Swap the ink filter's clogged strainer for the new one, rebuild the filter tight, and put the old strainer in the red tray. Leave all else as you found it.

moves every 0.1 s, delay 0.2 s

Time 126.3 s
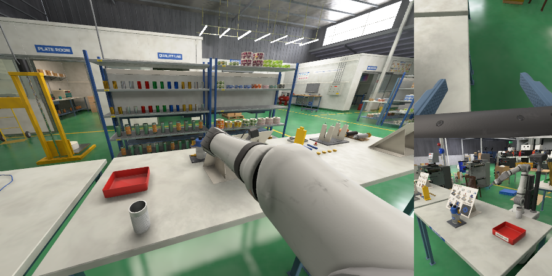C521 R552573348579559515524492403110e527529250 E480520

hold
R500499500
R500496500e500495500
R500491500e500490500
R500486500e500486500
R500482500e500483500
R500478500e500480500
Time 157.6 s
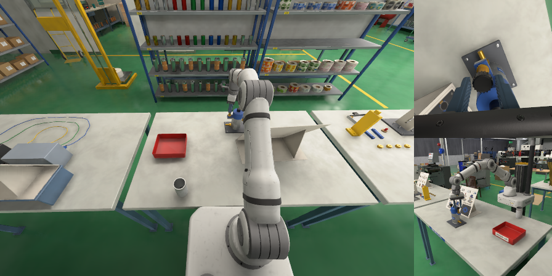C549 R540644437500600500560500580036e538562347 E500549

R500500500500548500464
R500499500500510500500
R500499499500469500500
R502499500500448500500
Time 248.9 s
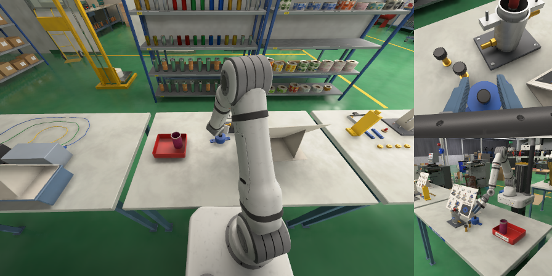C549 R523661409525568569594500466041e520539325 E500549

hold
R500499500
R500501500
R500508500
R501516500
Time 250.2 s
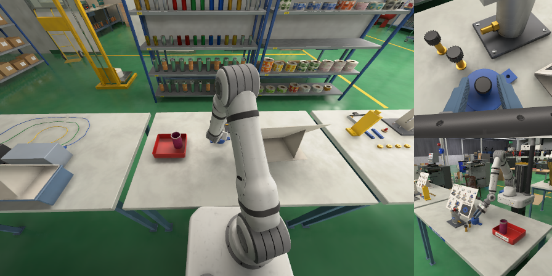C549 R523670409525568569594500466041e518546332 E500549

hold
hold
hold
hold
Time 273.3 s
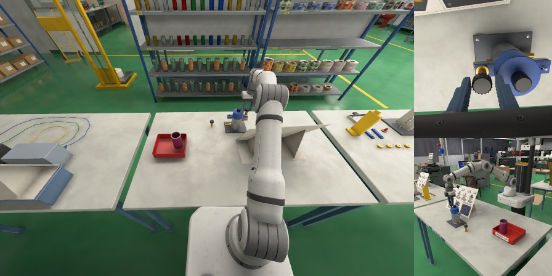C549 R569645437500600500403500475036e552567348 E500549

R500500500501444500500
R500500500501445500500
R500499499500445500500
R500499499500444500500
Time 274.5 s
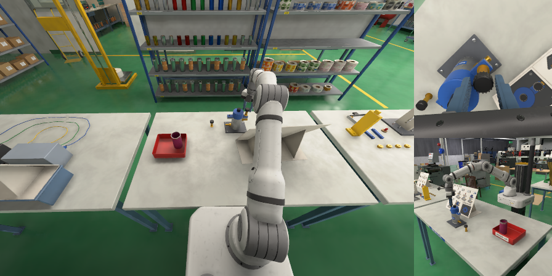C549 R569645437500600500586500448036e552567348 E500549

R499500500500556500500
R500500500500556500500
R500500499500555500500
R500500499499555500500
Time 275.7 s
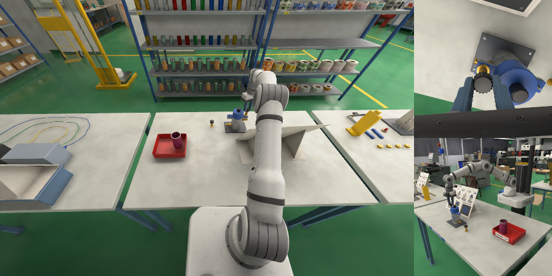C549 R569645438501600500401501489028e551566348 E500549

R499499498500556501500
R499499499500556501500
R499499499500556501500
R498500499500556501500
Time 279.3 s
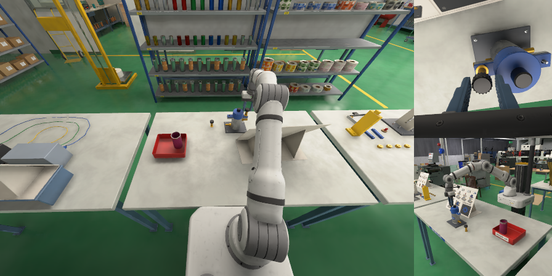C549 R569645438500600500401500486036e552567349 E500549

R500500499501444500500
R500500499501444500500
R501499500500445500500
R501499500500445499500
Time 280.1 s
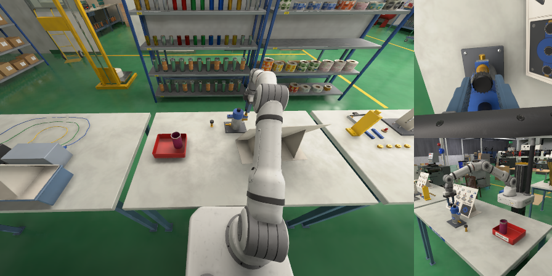C549 R569645438500600500532500405036e552566348 E500549

R500499500501444500500
R500499499501452500464
R500499499500490500500
R500500500500531500500
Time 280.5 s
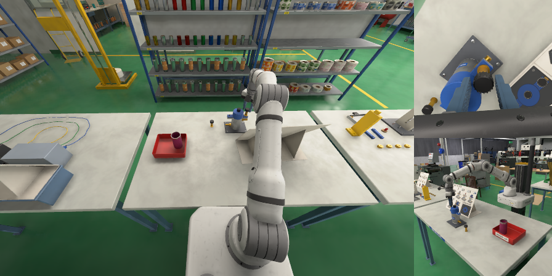C549 R569645438500600500584500446035e552566348 E500549

R500500500500552500500
R500500500500556500500
R500500500500556500500
R500500500499556500500
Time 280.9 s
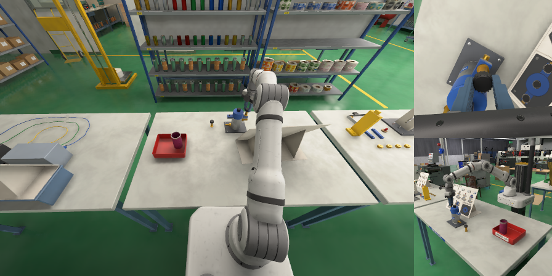C549 R569645437500600500539500408027e552566348 E500549

R500500500499556500500
R500500499499556500500
R500500499499556501500
R500500499499555501500
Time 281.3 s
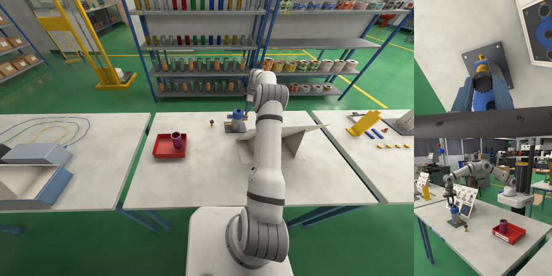C549 R569645438500600500458501409027e552566348 E500549

R500500498499555501500
R500500498499556501500
R500500498499556501500
R499500498499556501500
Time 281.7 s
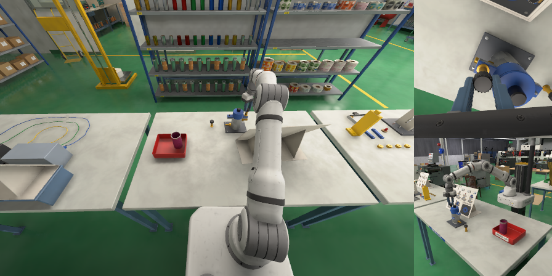C549 R569645438501600501402501479027e552566348 E500549

R499500498499556501500
R499500498499555501500
R498500498500555501500
R498500498500556501500
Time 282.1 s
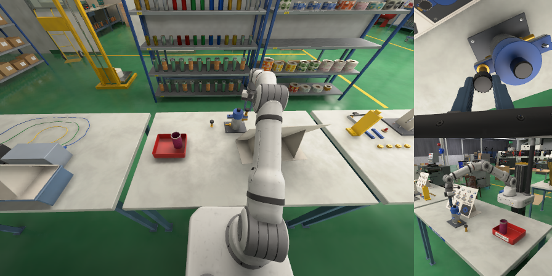C549 R569645438501600500418501557027e551567348 E500549

R498500498500556501500
R498500498500556501500
R498500499500556501500
R497500499500555501500
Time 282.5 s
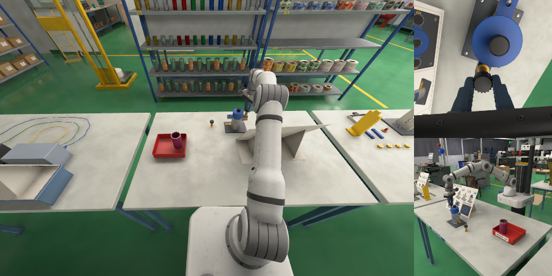C549 R569645438501600500477501597027e551567348 E500549

R497500499500555501500
R497500499501556501500
R498500500501556501500
R498500500500555501500
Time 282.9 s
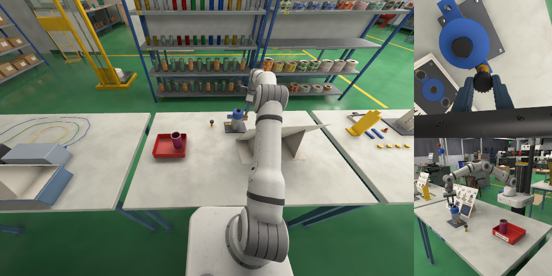C549 R569645437501600500564500577027e552567348 E500549

R498500500500555501500
R498500500500552501500
R498500501500533501500
R499500501500512501500
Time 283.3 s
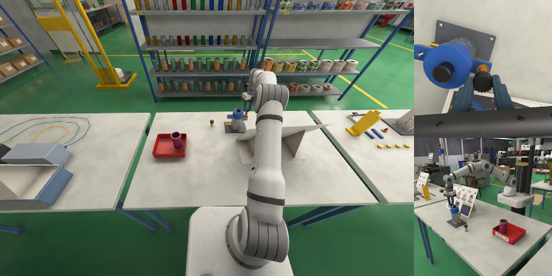C549 R569645437500600500599500511027e552566348 E500549

hold
hold
R499500501500477501515
R499500501500454501509
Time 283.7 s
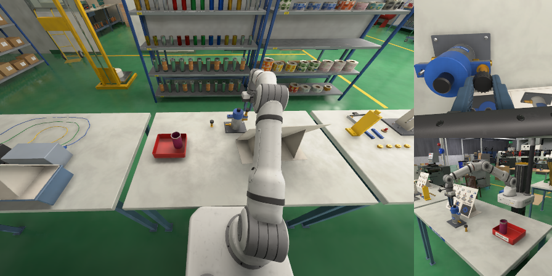C549 R569645437500600500600500507027e552567349 E500549

R499500501501444501500
R499500500500443501500
R500499499500444500500
R500500500501445500500
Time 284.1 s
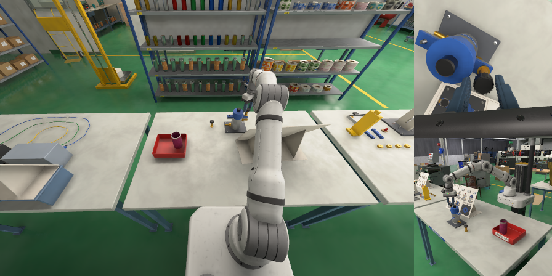C549 R569645438500600500569500572036e552567349 E500549

R500500500501445500500
R500499499500444500500
R500499500500444500500
R500500500500444500500
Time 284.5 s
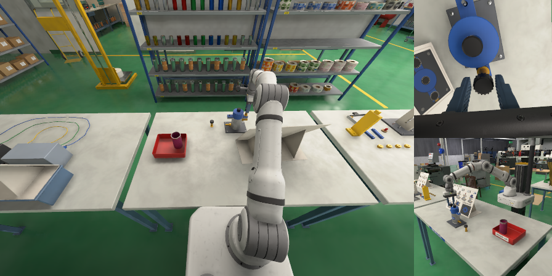C549 R569645437500600500494500600036e552566348 E500549

R500500500500444500500
R500500499500445500500
R500500499500445500500
R500500500500444500500
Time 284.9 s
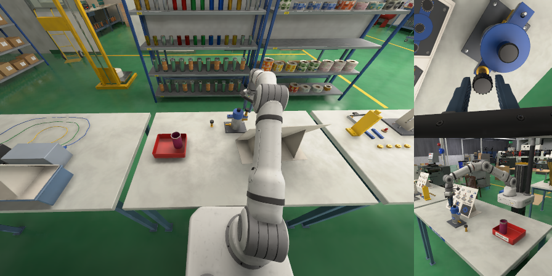C549 R569645437500600500417500555036e552567349 E500549

R500499500501444500500
R500499500501445500500
R500499499500445500500
R500500500500444500500
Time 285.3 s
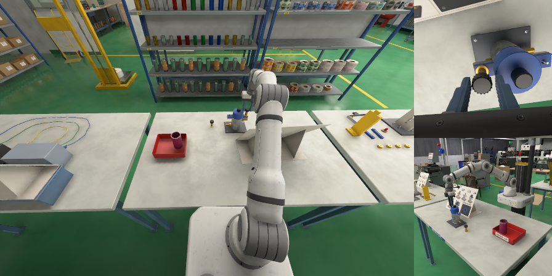C549 R569645437500600500401500486036e552566348 E500549

R500500500500444500500
R501500500501445500500
R500500499501445500500
R500500499500444500500
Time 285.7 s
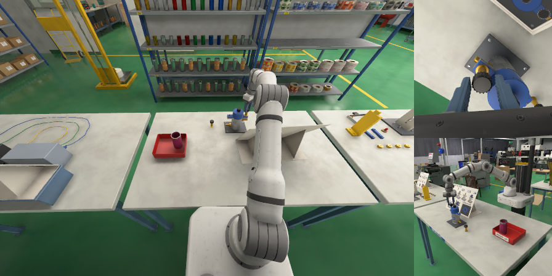C549 R569645438500600500452500412036e552567349 E500549

R500499500500444499500
R500499500501444500500
R500500500501444500500
R500500500500445500500
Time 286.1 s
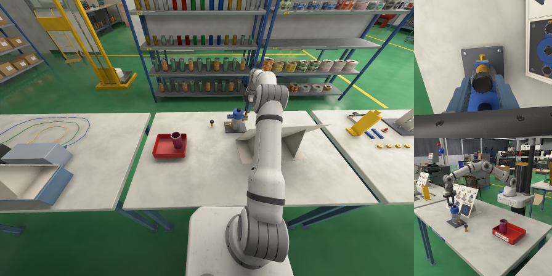C549 R569645437500600500522500403036e552567348 E500549

R500500500500445500500
R500500500501452500464
R500499499501489500500
R500499499500530500500
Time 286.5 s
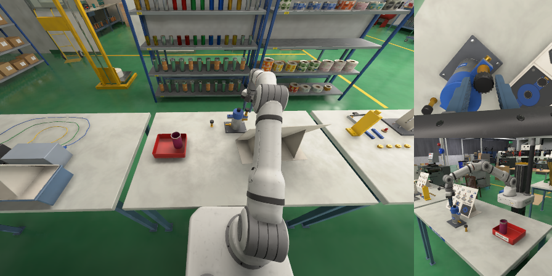C549 R569645437500600500586500449035e552567348 E500549

R500500500499550500500
R500500500499554500500
R500500500500555500500
R500500500500554500500
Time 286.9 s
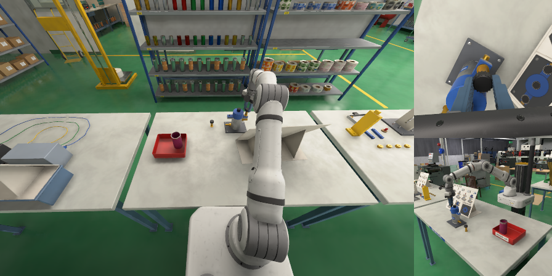C549 R569645437500600500531500405027e552567348 E500549

R501500500500554500500
R501500499499554500500
R501500499499554500500
R500500499499554500500
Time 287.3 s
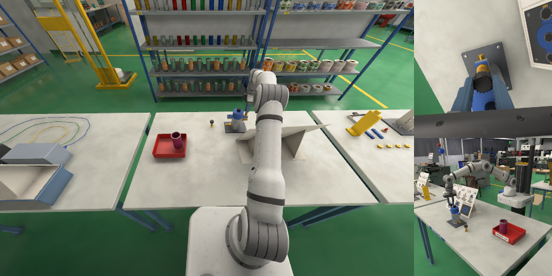C549 R569645438500600500463500407027e552567348 E500549

R500500498499554500500
R500500498499554501500
R500500498499554501500
R500500498499554501500
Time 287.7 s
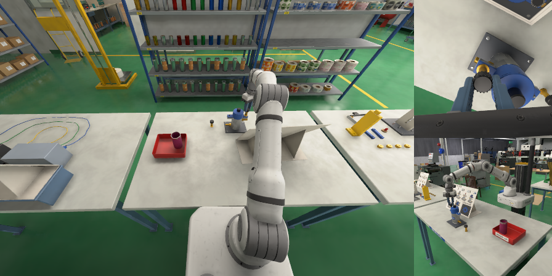C549 R569645438500600500407501462027e552566348 E500549

R499500498499554501500
R499500498499554501500
R499500498499554501500
R498499498499554501500
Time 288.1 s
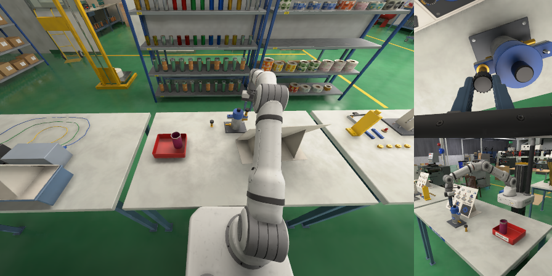C549 R569645438501600500413500549027e552567348 E500549

R498499498500554501500
R498500498500554501500
R498499498500554501500
R498499499500554501500
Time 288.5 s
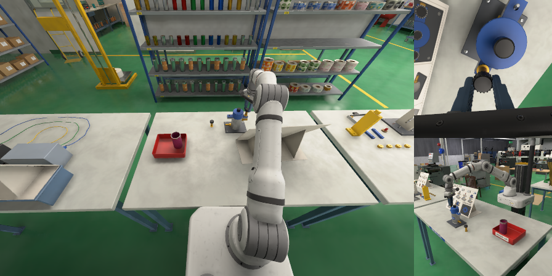C549 R569645438501600500475500597027e552567348 E500549

R498499499500555501500
R498499499500555501500
R499499499500556501500
R500500499499556500500
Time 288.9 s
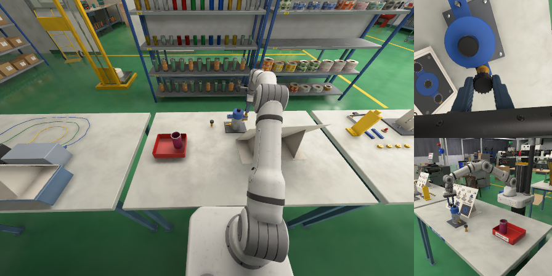C549 R569645438500600500542500591029e552566348 E500549

R500500498499556500500
R499500499500552500500
R499500499500534500500
hold
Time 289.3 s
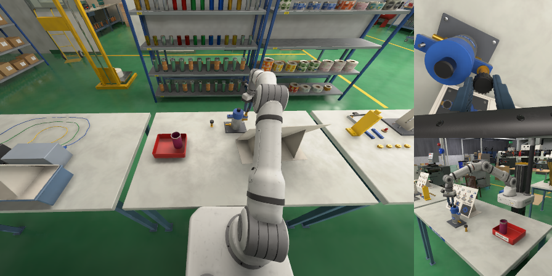C549 R569645438500600500596500529028e552567348 E500549

R499499499
hold
R499499499500503500500
R499499499500511500500
R499499499500518501500
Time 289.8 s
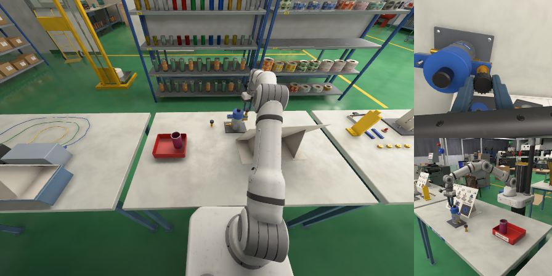C549 R569645438500600500597500525027e552566348 E500549

R499499499500515501500
hold
hold
R499499500500502500515
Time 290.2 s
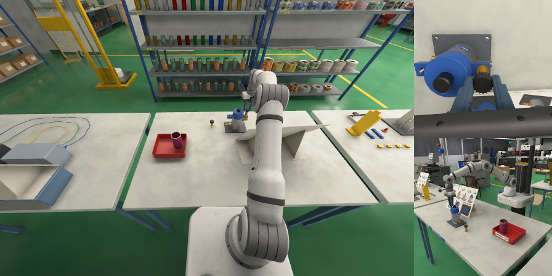C549 R569645437500600500600500508028e552566348 E500549

R499499500500501500511
hold
hold
R500498500
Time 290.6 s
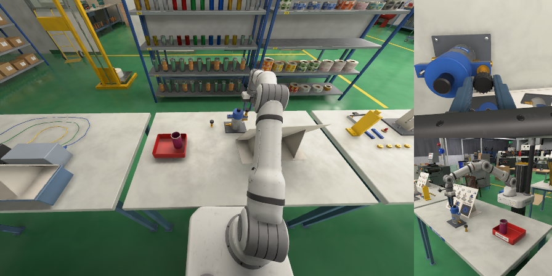C549 R569645438500600500600500507039e552566348 E500549

R500490500500496500500
R499479500500488500500
R493469500500474500500
R484466500500462500500
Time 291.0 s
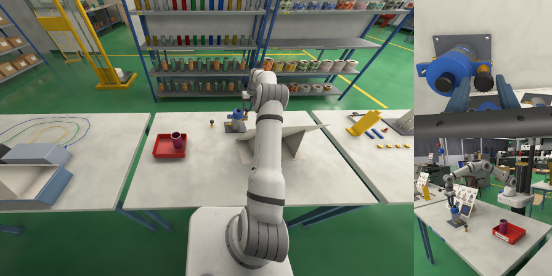C549 R569641438500600500599500515039e551565348 E500549

R471473501500456500500
R460485502500454500500
R455497503500453500500
R455505503500453500500
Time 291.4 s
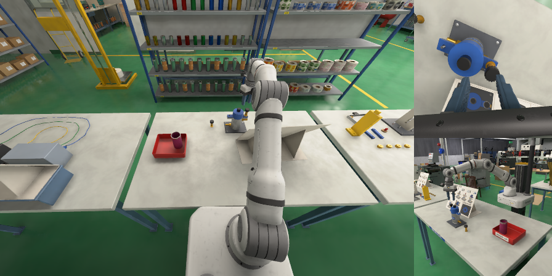C549 R557630438500600500572500569039e546562347 E500549

R456511502500453500500
R457515502500453500500
R458519502500453500500
R460522502500454500500
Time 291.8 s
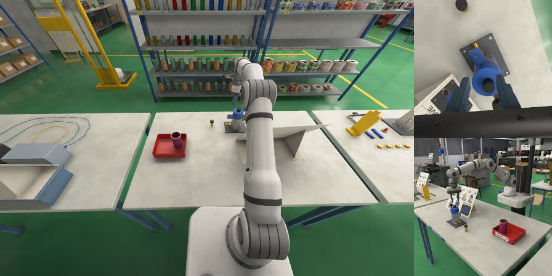C549 R538634440500600500510500599039e537563348 E500549

R462525502500454501500
R464527502500453501500
R467531502500453500500
R471534501501453500500
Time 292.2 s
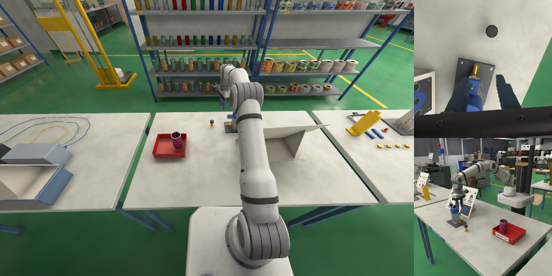C549 R522644441500600500444500583039e529568350 E500549

R476537501501454500500
R482537500500457500500
R489532501500465500500
R495524500500474501500
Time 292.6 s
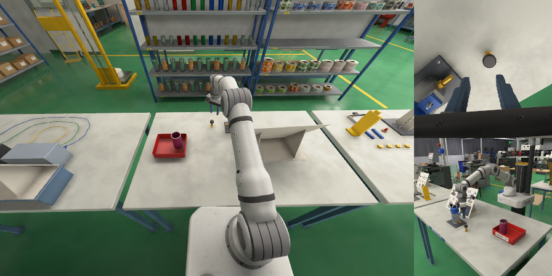C549 R511660442501600500404501530039e523575353 E500549

R498512499500486501500
hold
R500500500
hold
